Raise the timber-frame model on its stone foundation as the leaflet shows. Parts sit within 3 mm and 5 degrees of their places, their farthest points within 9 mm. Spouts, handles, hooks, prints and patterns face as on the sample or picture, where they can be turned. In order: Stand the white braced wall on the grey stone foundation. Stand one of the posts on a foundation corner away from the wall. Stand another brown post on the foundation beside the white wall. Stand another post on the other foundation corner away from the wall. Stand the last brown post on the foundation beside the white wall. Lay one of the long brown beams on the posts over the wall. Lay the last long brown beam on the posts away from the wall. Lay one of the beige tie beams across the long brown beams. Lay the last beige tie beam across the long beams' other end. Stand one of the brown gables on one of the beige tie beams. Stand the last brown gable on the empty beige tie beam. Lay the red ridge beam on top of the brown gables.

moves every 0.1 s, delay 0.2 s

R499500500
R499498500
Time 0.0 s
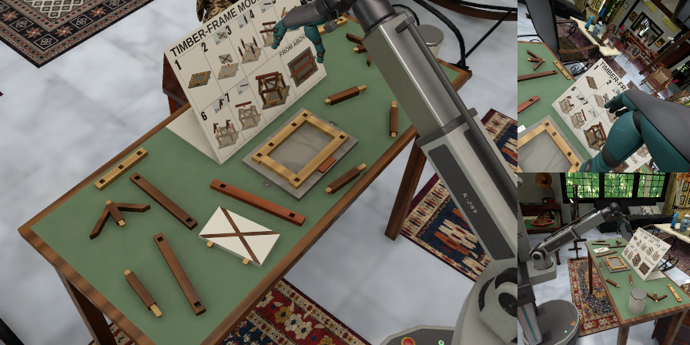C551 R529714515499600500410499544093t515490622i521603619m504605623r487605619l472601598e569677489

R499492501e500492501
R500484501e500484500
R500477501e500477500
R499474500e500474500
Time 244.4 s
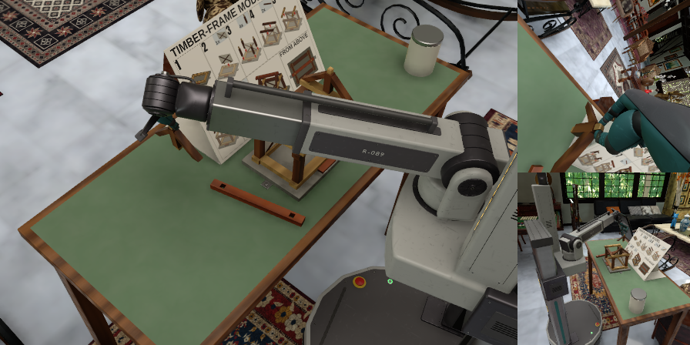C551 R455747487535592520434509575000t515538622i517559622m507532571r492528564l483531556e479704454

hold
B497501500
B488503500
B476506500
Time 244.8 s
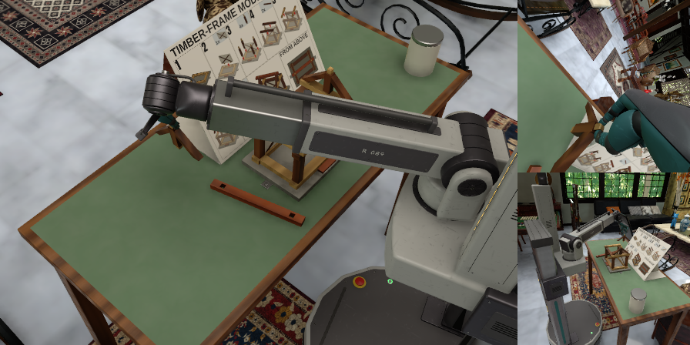C551 R455747487535592520434509575000t515538622i517559622m507532570r492528564l483531556e479704454

B463510500
B452513500
B444515499
Rt503515494i501490497 B438516499
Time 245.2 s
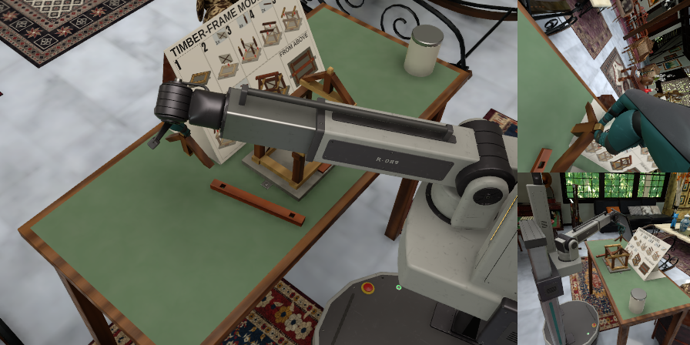C551 R468747476535591520434509575000t515538622i517559622m507532570r492528564l483531556e490704444

B436517499
R508496507 B439518500
B440516500
B448513500
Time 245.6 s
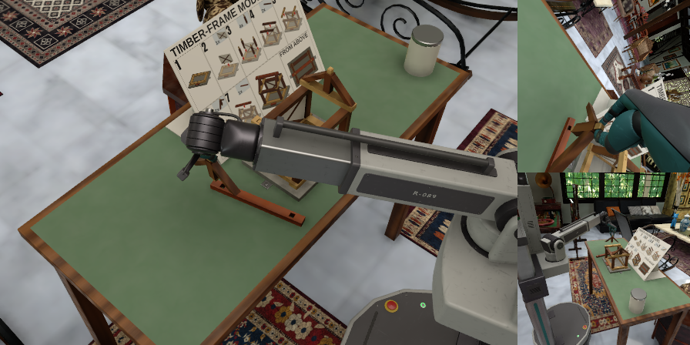C551 R489747458535591520434509575000t515539622i516561622m507532570r492528564l483531556e513702429

B457511500
B468509500
B480505500
hold
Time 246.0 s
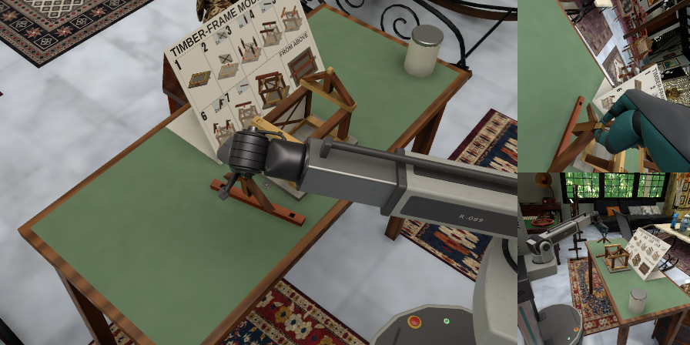C551 R501747448535591520434509575000t515539622i516561622m507532570r492528564l483531556e528703417

hold
hold
hold
hold
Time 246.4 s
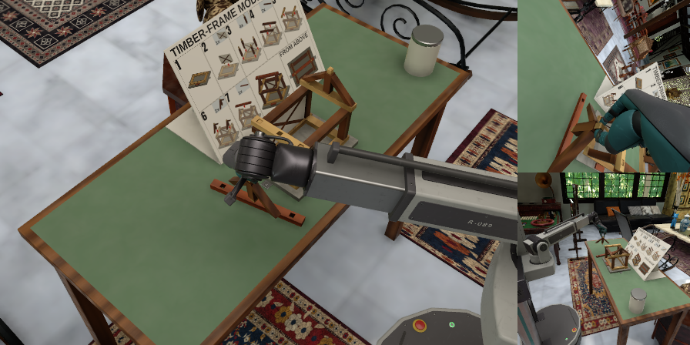C551 R502748447535591520434509575000t515539622i516561622m507532570r492528564l483531556e530702416

hold
hold
R504496510499499501500
R509492519498499503500
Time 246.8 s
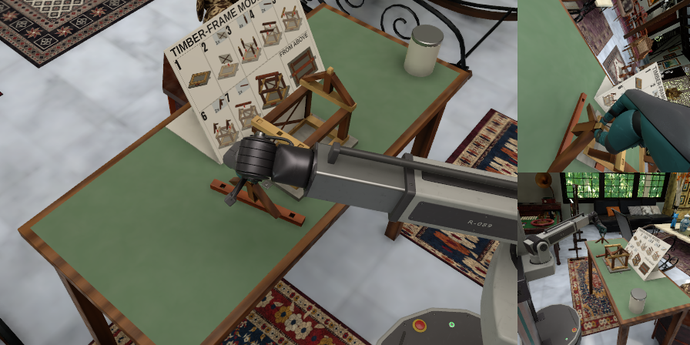C551 R502747447535591520434509575000t515539622i516561622m507532570r492528564l483531556e530702416

R513487529497498503500
R514483535498498503500
R516480540499498503500
R518479543500498503500
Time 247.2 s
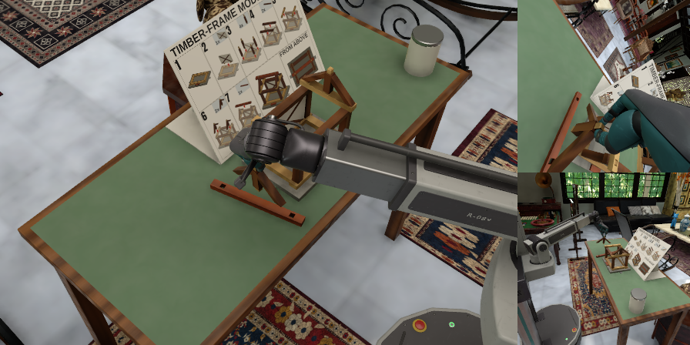C551 R507742457531593518432508573000t515539622i516561622m507532570r492528564l483531556e537698425

R518478544500497503500
R518479544500497503500
R516482541501498503500
R515486537502498502500
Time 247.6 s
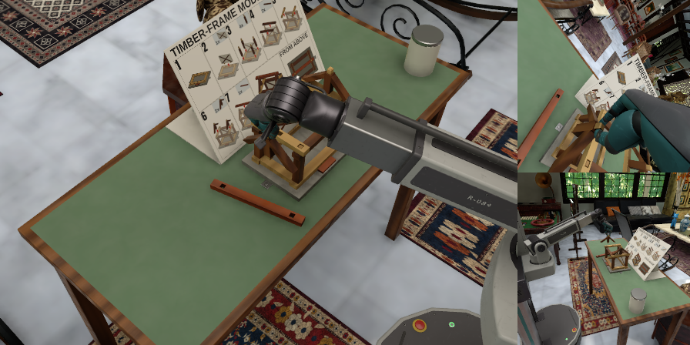C551 R514734474526595519429506570000t515539622i516561622m507532570r492528564l483531556e546691440

R511491529
R507498519501499501500
R504502511
R502503505
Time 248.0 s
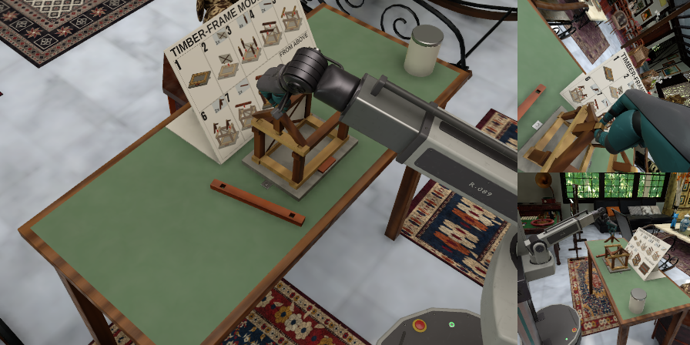C551 R519730487523595521427502569000t515539622i516561622m507532570r492528564l483531556e552688450

R500502502
hold
hold
Rt502513495i502487496
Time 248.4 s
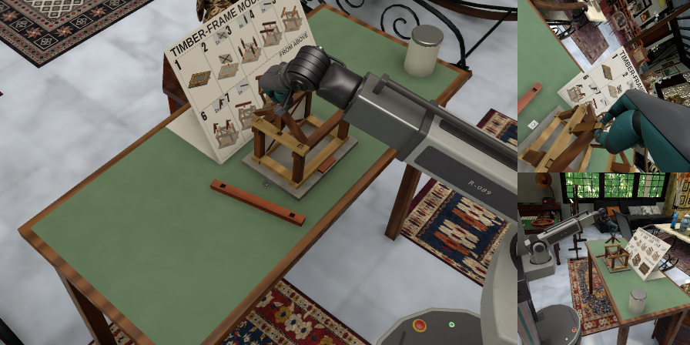C551 R520730487523595521427502569000t515539622i516561622m507532570r492528564l483531556e552689451

hold
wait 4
R500500501
R501499502
hold
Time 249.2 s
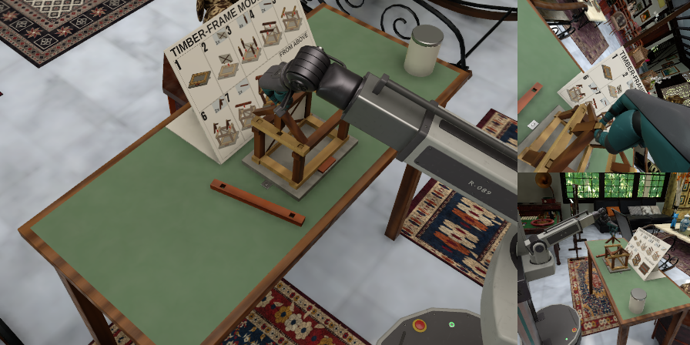C551 R520730487523595521427502569000t515539622i516561622m507532570r492528564l483531556e552689451

R501499502
hold
hold
hold
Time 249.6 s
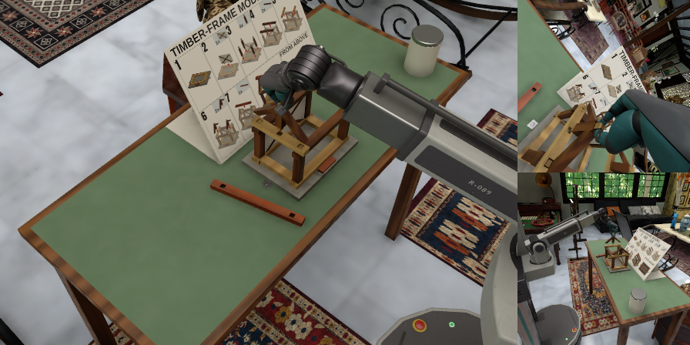C551 R520730488523595521427502569000t515539622i516561622m507532570r492528564l483531556e553689451

R500503500500499500500
R500505500501498501500
R500506500
R500505500501499500500
hold
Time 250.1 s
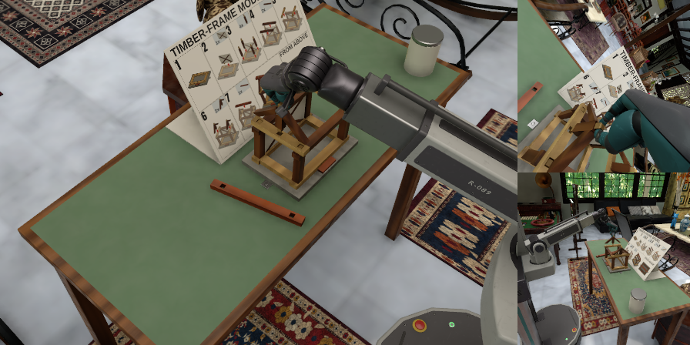C551 R520731488522595523426501567000t515539622i516561622m507532570r492528564l483531556e554690450

hold
hold
R499501500
R499502499501500500500
R499503500
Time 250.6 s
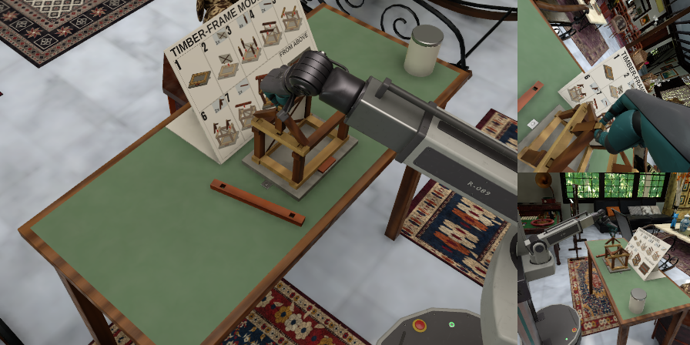C551 R520732487522595523426501567000t515539622i516561622m507532570r492528564l483531556e554691450

R499504501
R499504501
R500504501
R500503501
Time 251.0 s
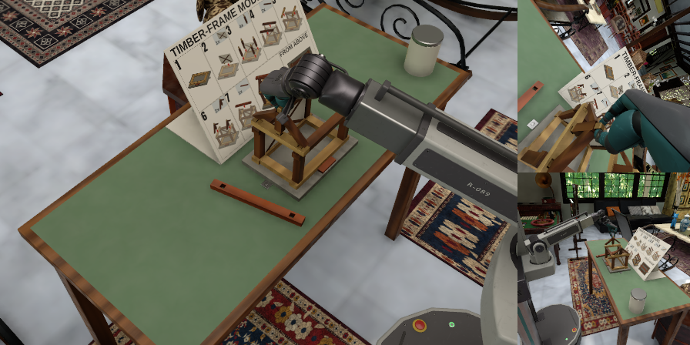C551 R520734487522594524426500567000t515539622i516561622m507532570r492528564l483531556e554693449

hold
hold
R499505501499502500500t503518492i503482495r500501499l501500501
R499507501500503500500t503520491i503481494
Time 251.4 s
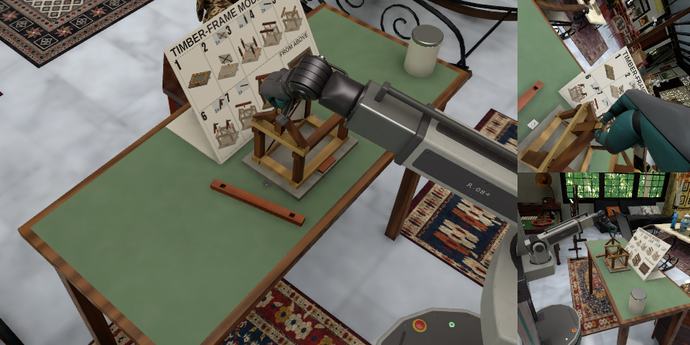C551 R520734487522594524426500567000t515539622i516561622m507532570r492528564l483531556e554693449

R499510501500504500500i503480493
R500513501500505499500
R500514502499506499500
R499515502499505500500t504520491
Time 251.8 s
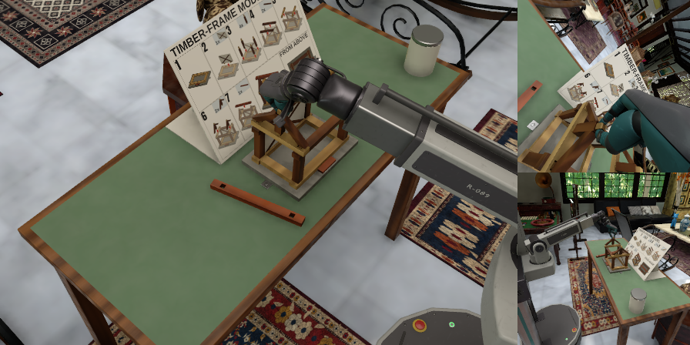C551 R520736487524594523430500572000t513540621i516561622m507532570r492529564l483531557e552695449

R499513502499504500500
hold
R500507501
R500505501
